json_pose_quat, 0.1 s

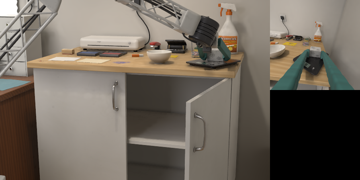R 893 845 430, -1 94 -34, 100 1 0, 74. Camera 1128 -1123 717, -29 93 -22, 95 30 -1
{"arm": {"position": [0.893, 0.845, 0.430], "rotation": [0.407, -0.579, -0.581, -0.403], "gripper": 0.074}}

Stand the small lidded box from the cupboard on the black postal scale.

{"arm": {"position": [0.893, 0.845, 0.427], "rotation": [0.407, -0.578, -0.581, -0.403], "gripper": 0.070}}
